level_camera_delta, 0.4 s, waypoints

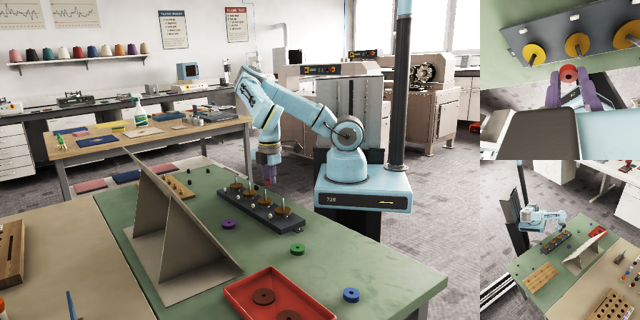R 68 360 952, 0 100 0, -53 0 85, 24. Base. Camera 481, -2 29 96, 100 8 0

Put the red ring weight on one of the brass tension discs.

R484510517500500500490 B500500500
